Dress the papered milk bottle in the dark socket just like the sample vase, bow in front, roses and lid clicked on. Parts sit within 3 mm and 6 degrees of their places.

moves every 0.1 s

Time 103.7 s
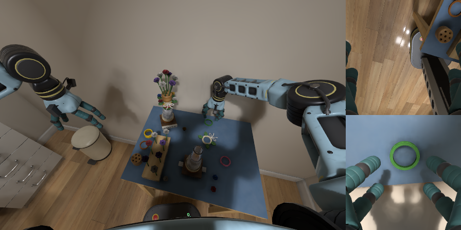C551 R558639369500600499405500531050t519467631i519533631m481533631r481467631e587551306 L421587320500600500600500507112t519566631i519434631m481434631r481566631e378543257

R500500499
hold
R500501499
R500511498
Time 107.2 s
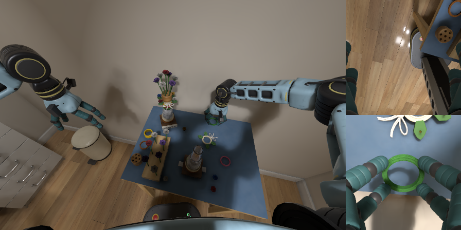C551 R557633355500600502400500508031t519476631i519524630m481524631r481476631e597544301 L421587320500600500600500507112t519566631i519434631m481434631r481566631e378543257

R483456455499478500500
R478458455498478500500
R475459454498478500500
R475459454499478500500
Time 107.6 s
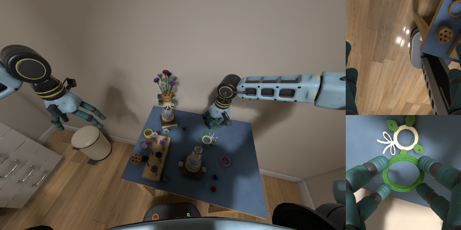C551 R550619340500600501402500481031t519476631i519524630m481524631r481476631e604536294 L421588320500600500600500507112t519566631i519434631m481434631r481566631e378543257

R475459454499478500500
R475459454499478500500
R474460454499478500500e499481494
R474463455499478500500
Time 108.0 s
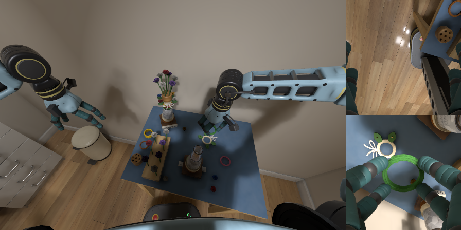C551 R540604324500600501410500456031t519476631i519524630m481524631r481476631e607530291 L421587320500600500600500507112t519566631i519434631m481434631r481566631e378543257

R474469455498478500500
R472482454498479500500
R471496455499480500500
R473506461499483500500
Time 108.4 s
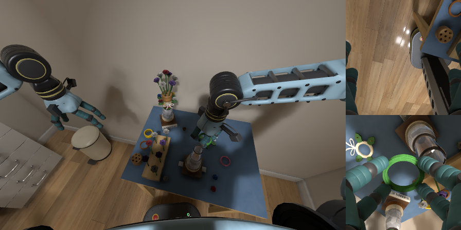C551 R530599309500600501424501435031t519476631i519524630m481524631r481476631e604525292 L421587320500600500600500507112t519566631i519434631m481434631r481566631e378543257

R478509469499486500500
R486507480499491500500
hold
hold
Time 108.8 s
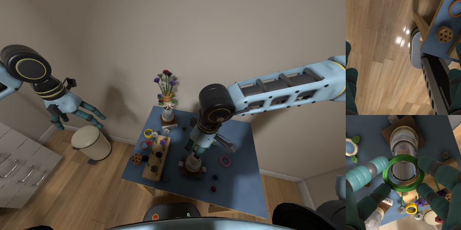C551 R526601302501600500431501427031t519476631i519524630m481524631r481476631e599524295 L421588320500600500600500507112t519566631i519434631m481434631r481566631e378543257

hold
hold
R501504498
R501509498
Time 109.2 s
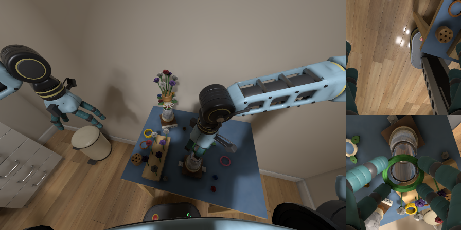C551 R526602302500600500431500427031t519476631i519524630m481524631r481476631e599525295 L421587320500600500600500507112t519566631i519434631m481434631r481566631e378543257

R501517498e496504504
R501524499e495505506
R501531499
R501535499
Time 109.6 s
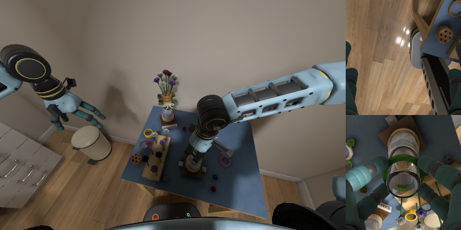C551 R526611302500600500431500427031t519476631i519524630m481524631r481476631e597526297 L421587320500600500600500507112t519566631i519434631m481434631r481566631e378543257

R501532499
R501524499
R501513499
hold
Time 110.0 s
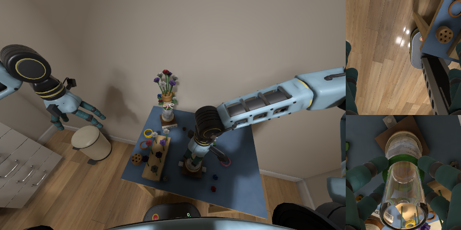C551 R526619302500600500431500427031t519476631i519524630m481524631r481476631e595531300 L421587320500600500600500507112t519566631i519434631m481434631r481566631e378543257

hold
hold
Rt499508499i501488497m501487497r501512497 L507508501500505500500t500494500i500506500m500506500r500494500
Rt500503499i500496499m500496499r500504499 L514517504500510500500t500488500i500512500m500512500r500488500
Rt500499500i500501500m500501500r500499500 L521527506500516500500t500488500i500512500m500512500r500488500
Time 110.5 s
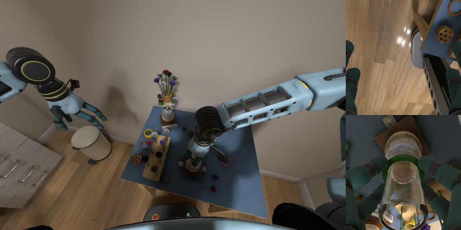C551 R526619302500600500431500427032t519476631i519524631m481525631r481476631e595531300 L423590321500600500600500502104t519560631i519439631m481439631r481561631e379544259

R501500499t500497500i500503500m500503500r500497500 L525532508500519500500t500489500i500511500m500511500r500489500
Rt500495500i500505500m500505500r500495500 L527535509501521500500t500489500i500511500m500511500r500489500e511506521
R501497499t500492500i500508500m500508500r500492500 L529535511501522500500t500489500i500511500m500511500r500489500
R501485499t500494500m500506500 L530533512501522500500t500489500i500511500m500511500r500489500
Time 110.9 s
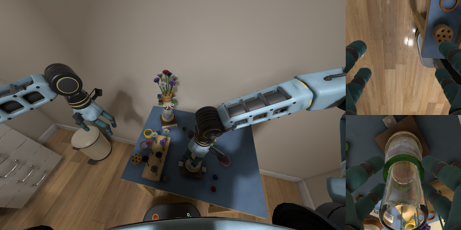C551 R526619302500600500431500427043t519470631i519529631m481530631r481471631e595531300 L431602324500600499597500478076t519545631i519453631m481453631r481547631e382546266

R500470499i500504500 L531532513500522499500t500489500i500511500m500511500r500489500
R500457499r500498500 L531531513501521499500t500496500i500511500m500511500r500489500
R501452499 L531532512501521500500t500495500i500504500m500504500r500496500
R505460503500497500500 L531532510501521500500t500496500i500505500m500505500r500495500
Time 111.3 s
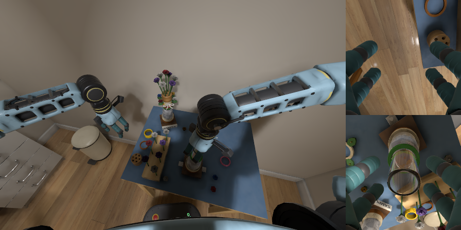C551 R526606302500600500431500428050t519467631i519533631m481533631r481467631e598526296 L442614329500600499588500453056t519536631i519464632m481464632r481536631e388551276

R509471509500494500500 L531533507501522500500t500493499i500508499m500508499r500492499
R517482519499488500500 L531535503501522499500t500498500i500503500m500503500r500497500
R524488527500484500500 L530536501501522499500e520513518
R530494533500480500500e520507485 L529536499501521500500t500502500i500498500m500498500r500502500
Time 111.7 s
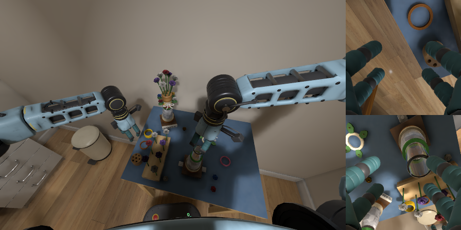C551 R531598308500600500441500420050t519467631i519533631m481533631r481467631e604525292 L453626331500600499572500431048t519532631i519468631m481468631r481532631e396556283

R533498535500479500500 L528534498501521500500
R535502535500478500500 L524529498501518500500
R536505535500478499500 L517522498501514499500
R536507535501478499500 L510513499
